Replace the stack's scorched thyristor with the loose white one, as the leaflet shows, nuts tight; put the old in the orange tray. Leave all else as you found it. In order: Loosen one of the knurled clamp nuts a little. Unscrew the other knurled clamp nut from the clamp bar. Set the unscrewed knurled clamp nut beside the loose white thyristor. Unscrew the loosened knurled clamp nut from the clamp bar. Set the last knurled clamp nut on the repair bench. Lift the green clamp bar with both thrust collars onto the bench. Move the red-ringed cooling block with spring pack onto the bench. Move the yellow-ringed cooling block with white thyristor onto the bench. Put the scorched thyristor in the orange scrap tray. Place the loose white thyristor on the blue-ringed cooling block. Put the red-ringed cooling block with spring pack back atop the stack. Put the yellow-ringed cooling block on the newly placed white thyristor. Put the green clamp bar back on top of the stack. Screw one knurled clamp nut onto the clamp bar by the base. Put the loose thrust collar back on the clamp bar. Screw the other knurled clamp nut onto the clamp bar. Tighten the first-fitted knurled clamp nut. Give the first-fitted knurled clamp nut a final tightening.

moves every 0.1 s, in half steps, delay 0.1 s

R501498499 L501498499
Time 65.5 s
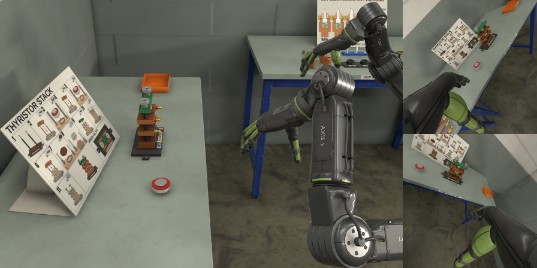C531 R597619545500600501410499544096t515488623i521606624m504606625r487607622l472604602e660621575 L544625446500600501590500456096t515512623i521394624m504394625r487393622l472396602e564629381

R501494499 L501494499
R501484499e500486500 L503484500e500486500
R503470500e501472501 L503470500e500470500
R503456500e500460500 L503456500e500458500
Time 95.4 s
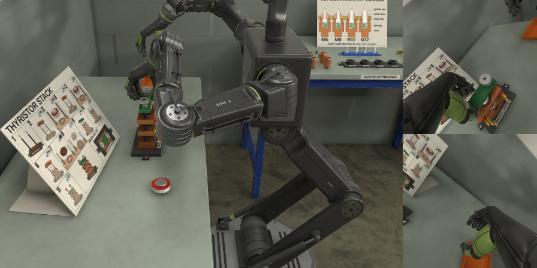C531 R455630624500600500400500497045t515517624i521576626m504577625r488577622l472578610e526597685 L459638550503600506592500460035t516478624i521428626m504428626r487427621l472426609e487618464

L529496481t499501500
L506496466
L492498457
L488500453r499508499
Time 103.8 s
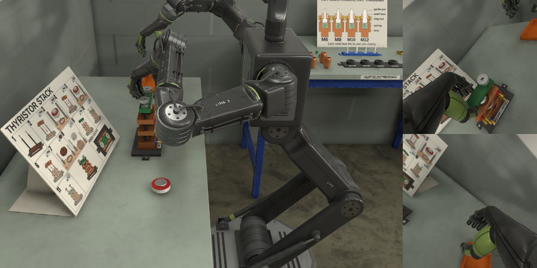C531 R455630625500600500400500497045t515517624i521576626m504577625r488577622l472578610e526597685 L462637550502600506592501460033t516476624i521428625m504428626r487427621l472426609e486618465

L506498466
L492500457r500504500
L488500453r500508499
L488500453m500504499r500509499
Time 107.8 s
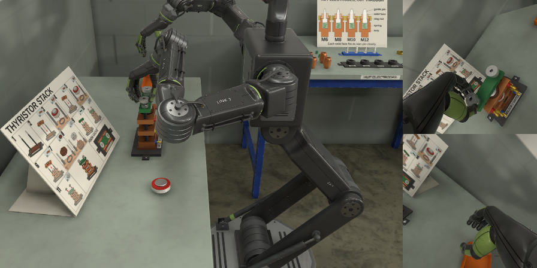C531 R455630624500600500400500497045t515517624i521576626m504577625r488577622l472578610e526597685 L458637542498600494596500472025t516473624i521432626m504433626r487439621l473437609e486614465

L500498500499438501500l500501500e485428534
L500498497499432501500e488418542
L502496496500430500500e492418549
L502496496500430500500e496422554
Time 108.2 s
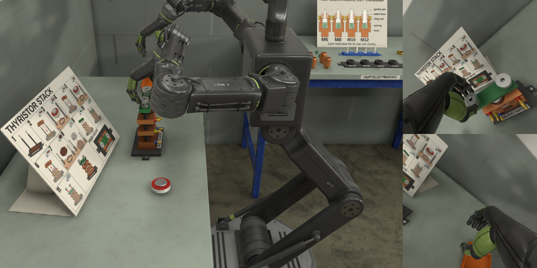C531 R455630624500600500400500497045t515517624i521576626m504577625r488577622l472578610e526597685 L457637542501600493599500513025t516473624i521432625m503434625r487440621l473437609e484602471

L500496497499430501500e500424558
L502494496499436501500e504434554
L502492496500442500500e507444548
L502490496500454500500e509454538
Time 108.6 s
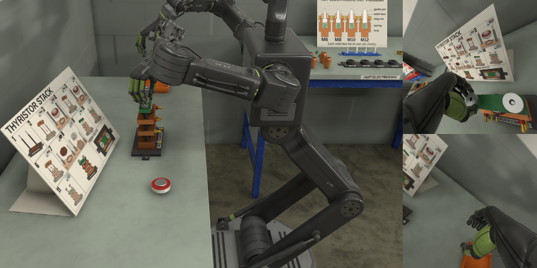C531 R455630624500600500400500497045t515517624i521576626m504577625r488577622l472578610e526597685 L457637542505600494578500563025t516473624i521432625m503434625r487440621l473438609e484584485

L502486496501468501500e511460529
L503478497501484501500t500473490e512466516
L504474493e516468502
L512476463500510500500e533456468
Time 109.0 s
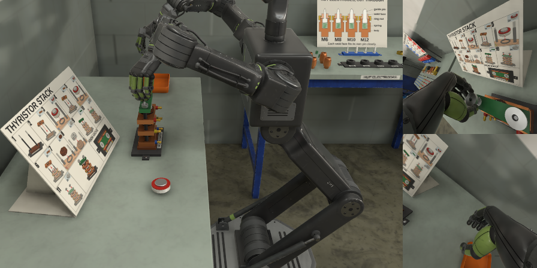C531 R455630624500600500400500497045t515517624i521576626m504577625r488577622l472578610e526597685 L458633542505600495567500574025t515473624i521433625m503433625r487440621l473438609e487576488

R503498494 L523482428500522500500e557442429
R503496475501504501500 L532490403500530500500e574448404
R504496449503510500500 L535494395501532499500e573478388
R505498418504516499500 L535498392501532499500e571512377
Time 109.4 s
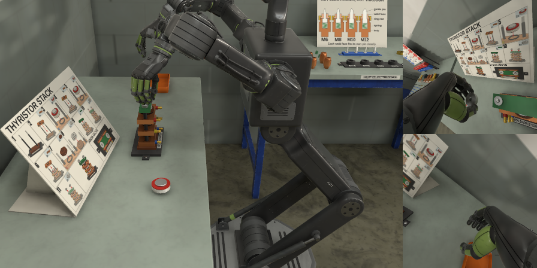C531 R456630619500600500400500501045t515517624i521576626m504577625r488577622l472578610e522594683 L463631524504600494580501559025t515473624i521433625m503433625r487440621l473438609e501567469

R502498395504522499500 L534498393500532500500e576534377
R503500384504524499500 L535500395499532499500e586550379
R505500384504524499500 L535500398499532499500
R507498383503524500500e419442381 L535508398500532500500
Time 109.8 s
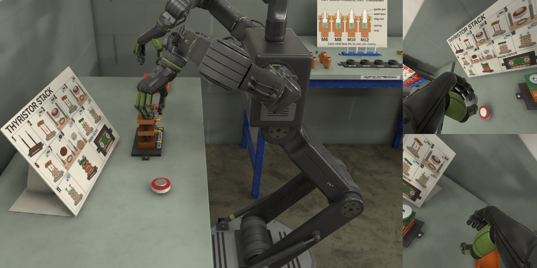C531 R456630596501600504402501517045t515517624i521576626m504577625r488577622l472578610e502581665 L469631501502600493592500539025t514473624i521433625m503433625r487440621l473438609e519577442

R507498386503524500500e431450373 L535518398500530500500
R507498386504522499500e441462366 L535530403500530500500
R507500391504522499500e452474369 L530544410500528500500
R505500412503518500500e470484393 L527562421499524499500
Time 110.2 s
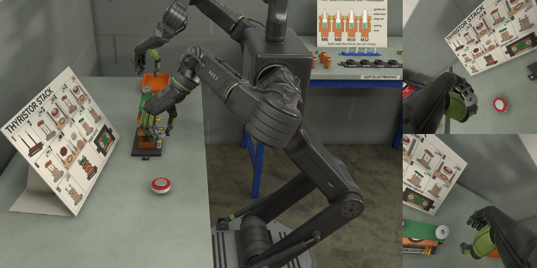C531 R457631572502600507406500534045t515517624i521576626m504577625r488577622l472578610e489573637 L476638479500600493598501518025t514473624i521433625m503433625r487440621l473438609e544601425

R504500441500512500500e483492425 L524576435499522499500
R503500475500506500500 L519588454500518500500
R502498496 L515596466500512500500
L510602479499506501500
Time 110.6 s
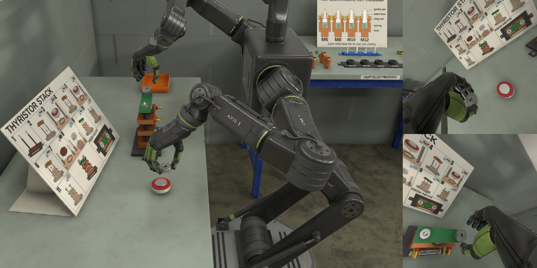C531 R457631563503600507408500540045t515517624i521576626m504577625r488577622l472578610e487572627 L479654468500600493600500505025t514473624i521433625m503433625r487440621l473438609e559617424

L506598489499504501500e534504504
L504580496e514486500
L503554500e501486499
L501526501e497492500
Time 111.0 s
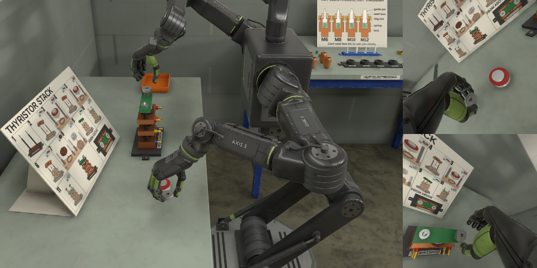C531 R457631564503600507408500539045t515517624i521576626m504577625r488577622l472578610e487572627 L480673466500600492600500503025t514473624i521433625m503433625r487440621l473438609e567620425

L501506501
hold
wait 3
R501498504 L501498504
R500498506 L500496506
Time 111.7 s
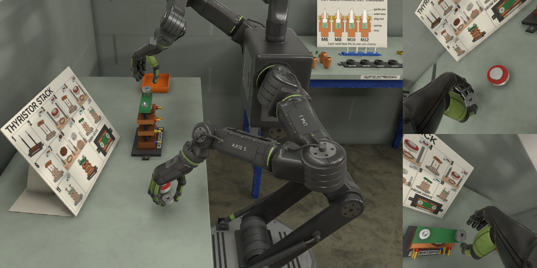C531 R457631564503600507408500539045t515517624i521576626m504577625r488577622l472578610e487572627 L480676466500600493600500503025t514473624i521433625m503433625r487440621l473438609e566619424

hold
hold
hold
R503516503 L503514503501500501500
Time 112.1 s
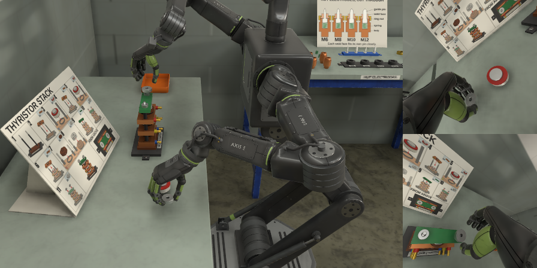C531 R457631564503600507408500539045t515517624i521576626m504577625r488577622l472578610e487572627 L480676466500600493600500503025t514473624i521433625m503433625r487440621l473438609e566619424

R503532503 L503528503
R501540501 L503530503
R501536501 L503522503
R501522501 L503512503
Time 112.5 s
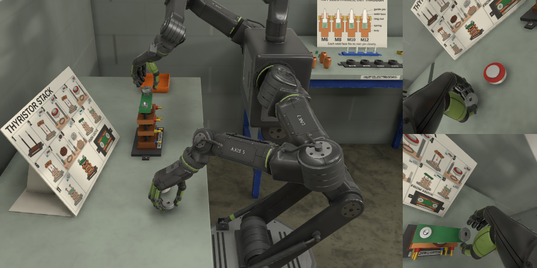C531 R457638564503600507408500539045t515517624i521576626m504577625r488577622l472578610e485575627 L480682466499600493600501503025t514473624i521433625m503433625r487440621l473438609e565618424

R503506503
hold
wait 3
Lt501479493i500514496
Lt501488498i500502501m501503499r500504497l500501500
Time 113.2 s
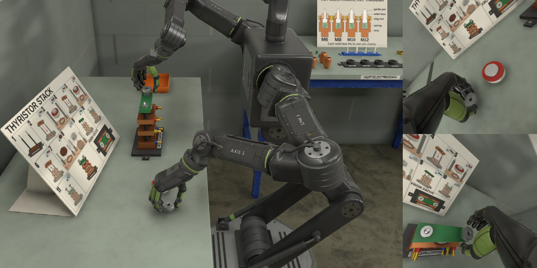C531 R457639564503600507408500539045t515517624i521576626m504577625r488577622l472578610e485576627 L480682466499600493600501503025t514473624i521433625m503433625r487440621l473438609e565618424

Lt500510503i501485503m502488502r502517484l504511494
Lt499529502i502469501m502474502r502521466l507523477
Lt499537499m502470500r502515455l507523459
Lt501529497i502480497m502477499r501504466l502510460
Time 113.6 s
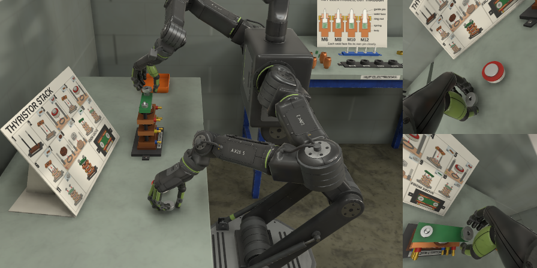C531 R457639564503600507408500539045t515517624i521576626m504577625r488577622l472578610e485575627 L480682466499600493600501503063t514491627i522410628m505415628r489460595l478456594e565618424

Lt502515497i501489497m501484498r500498481l500500475
R501498501 Lr500498494l500498493
Lr500499496l500500498
R507498499496500501500t500504501i500496500m500496501r500496500l500497500 L500488503t500489501i500512500m500510499l500500498
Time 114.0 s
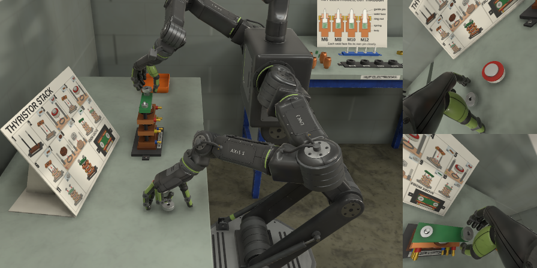C531 R457639564503600507408500539045t515517624i521576626m504577625r488577622l472578610e485575627 L480682466499600493600501503096t516512623i524395625m506395626r490460568l479461562e565618424

R513498493487502504500t500504501 L500470503t499484502i500512501
R513498485481502507500t501504500i500497500m501500500 L501444501t499485501i500512500m500511500
R505498473483500508500t501517496i500490498m501496498r500494500l500494500 L501420501t500489500i500511500m500512500
R497500465486500505500t500501499i500498499m501496499r500500499l500499500 L501404501t500490499i500512500m500512500
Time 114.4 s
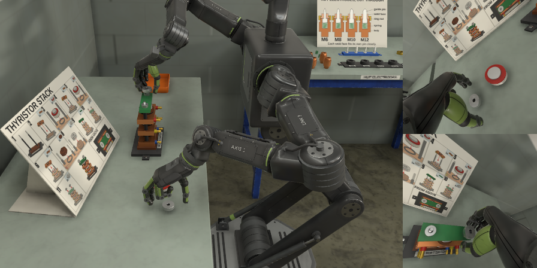C531 R458639562499600498408500540039t515521625i521574626m503578626r488573622l472575610e485576628 L480674467499600493600501503074t515496625i524409625m506406625r490460566l479461560e567619425

R488500462t500497500m501492499r500501500 L500398500t500489500i500512500m500512500
R482500476497498500500i500504501m500493499r501498499 L501398499t500496500i500501500m500502500
R474498505i500502501m500497500r501494499 L501398499500500500500t501482498i499507499m500508499r500500498l500500498
R478498532m500501500r501495499 L501396501t500497500i500502500m500504500r500501500l501500500
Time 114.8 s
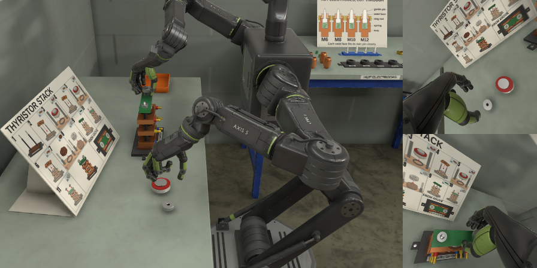C531 R455640556498600494408500539034t515522624i521572625m504571625r487574622l472574610e483578626 L480653466499600493600501503053t515486625i524419626m506418625r490460566l479461560e565617424

R490498548r500499500 L500394506t501490499i500508499m500507499r500500499l500500499
R503498550 L488414517501500499500t500506500i501500500m500501500r500500501l500500501
R515498547 L470442535504502499500t500505500i500499500
R525498540t495502500r500501500 L452470548506504500500
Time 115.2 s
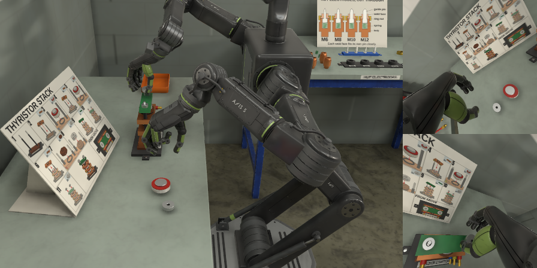C531 R453639563498600493408501540038t520519624i521572626m504572625r488572621l472574610e485578632 L479635467499600494600501503038t516478624i524426625m506424625r490460565l478461559e558613424

R532498530t491507500 L445488558507504499500
R534498512t492509499 L449498557506504497500
R533498491t497505500 L459498544504504499500
R522498474t501500500 L475498526504502502500
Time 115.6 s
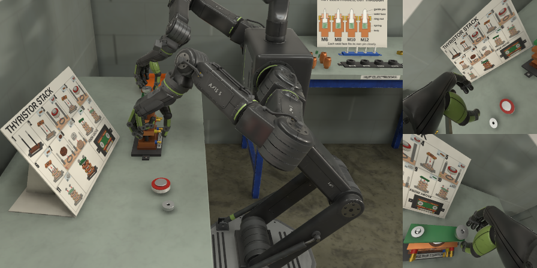C531 R459639569497600493408500540036t514522625i521572626m504572625r488573621l472574610e487578638 L469631479500600499600500500046t515484624i524423625m506423625r490460566l478461560e543605425

R504498466
R494498459i500496499e492494460
R490498457i500492499 L503498500
R490498457i500492499
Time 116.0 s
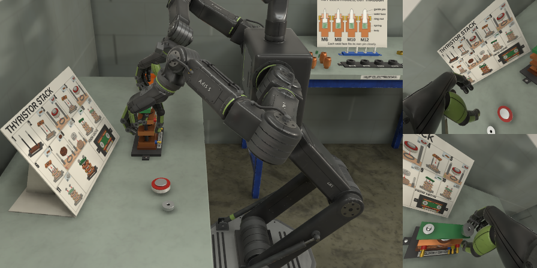C531 R459639562497600494409500540041t514522625i521576626m504578626r488573621l472574610e485576629 L465631482500600500600500499046t515484624i524423625m506423625r490460566l478461560e539604426

R485498461m500492499
R482498478i501500500m500492499r501495500
R474500508i500502500m500497500r501493499
R477498533m500501500r501494499
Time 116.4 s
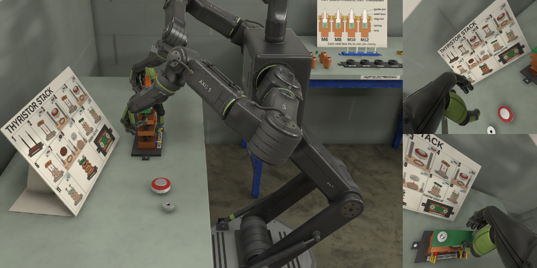C531 R455639556498600494408500540034t515522625i521570625m504572625r487577622l472574610e484577625 L465631482500600500600500499046t515484624i524423625m506423625r490460566l478461560e539603426

R489498546r500499500
R503498547
R515498544r500501500
R525498540r500501500
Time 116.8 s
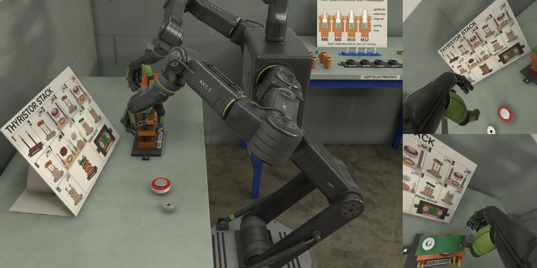C531 R453639563498600493408501540038t519520625i521572625m504572625r488572622l472574610e485578632 L465631482500600500600500499046t515484624i524423625m506423625r490460566l478461560e539603426

R533498532t492506499
R535498514t492509498
R533498491t498504499
R520498475t501500500
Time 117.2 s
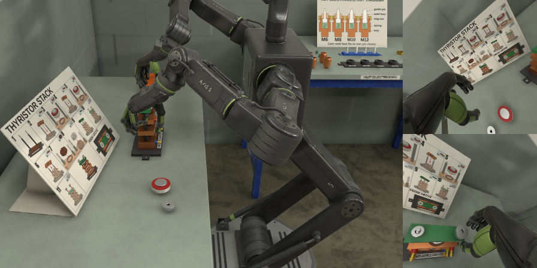C531 R460639568497600493408500540035t513522624i521572625m504573625r488573622l472574610e487577636 L465631482500600500600500499046t515484624i524423625m506423625r490460566l478461560e539603426

R504498466
R492498460i501496500
R490498457i501492500
R488500456i500492499
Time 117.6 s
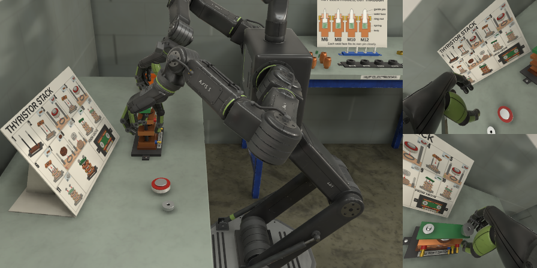C531 R459639562497600494409500540040t515522624i521576626m503578626r488573622l472574610e485576629 L465631482500600500600500499046t515484624i524423625m506423625r490460566l478461560e539603426

R487500460m501492499
R482498478i500501500m501492499
R474498508r501493499
R477498533m500501500r501494499
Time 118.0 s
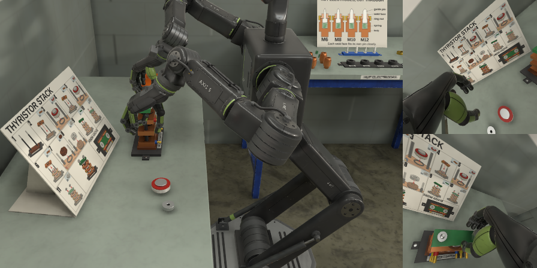C531 R455639556498600494408500540035t515521624i521570625m504572625r487577622l472574610e484577625 L465631482500600500600500499046t515484624i524423625m506423625r490460566l478461560e539604426

R489498546m500502500r500498500
R505498548r500501500
R513498546e515494539
R523498539 Le507492499
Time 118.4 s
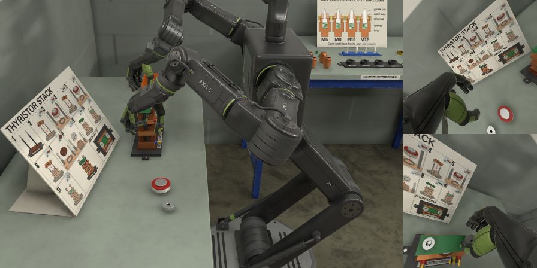C531 R453639563498600493408501539038t520519625i521572625m504572625r488572621l472574610e485578633 L465631482500600500600500499046t515484624i524423625m506423625r490460566l478461560e539603426

R535498530t491507499
R535500514t492509499
R531498492t498504499
R520498475t501500500
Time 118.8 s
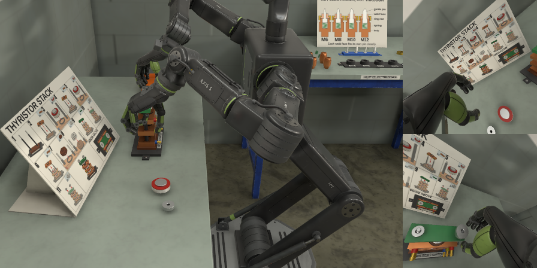C531 R459639568497600493408501540035t513522624i521572625m504572625r488573621l472574610e487576636 L465631482500600500600500499046t515484624i524423625m506423625r490460566l478461560e539602426

R504498466
R492498460
R490498457i501492499
R490498457i500492499
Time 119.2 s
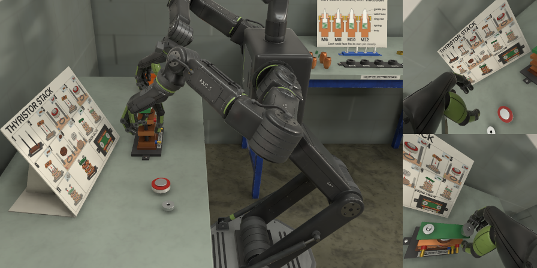C531 R459639562497600494409500540040t514522624i521576626m504578626r488573621l472574610e485576629 L465631482500600500600500499046t515484624i524423625m506423625r490460566l478461560e540602426

R487498460m501492499
R481500477i499500500m500492498
R473500506i500502500m500496499r501493499
R477498533m500501500r501494499
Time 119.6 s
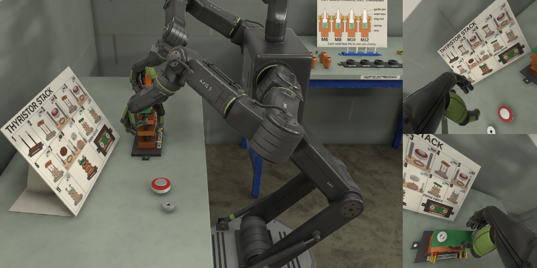C531 R455639556498600494408500539034t514521624i521571625m504571625r487575622l472574610e484577626 L465631482500600501600500499046t515484624i524423625m506423625r490460566l478461560e540602426

R489498546r500499500
R505498548
R515498544
R525498540
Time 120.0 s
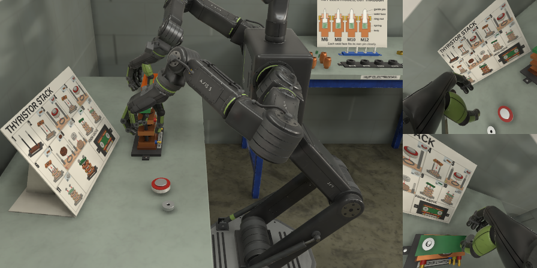C531 R453639564498600493408501540040t521518625i521572625m504572625r488572621l472574610e486578634 L465631482500600500600500499046t515484624i524423625m506423625r490460566l478461560e540602426

R533498532t492506499
R535498514t493509499
R533498491
R520498475t501501500
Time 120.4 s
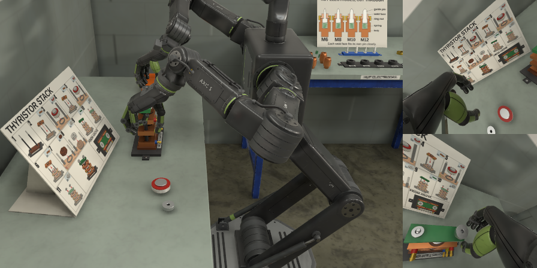C531 R459639568497600493408500540036t513522624i521572625m504572625r488572621l472574610e487577637 L465631482500600500600500499046t515484624i524423625m506423625r490460566l478461560e539602426

R504498466t502499500
R492498460i501496500
R490498457i501492500e491496459
R488500456i500492500e491498459
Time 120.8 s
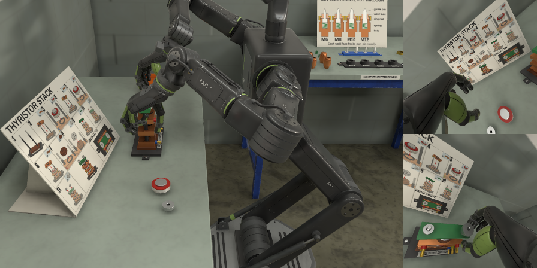C531 R459639562497600494409500540040t515522624i521576626m503578626r488572621l472574610e485576629 L465631482500600500600500499046t515484624i524423625m506423625r490460566l478461560e540602426

R487500460m501492499e492502463
R481500477i499500500m500492499
R474498508i500502500m500497500r501493499
R477498533m500501500r501494499
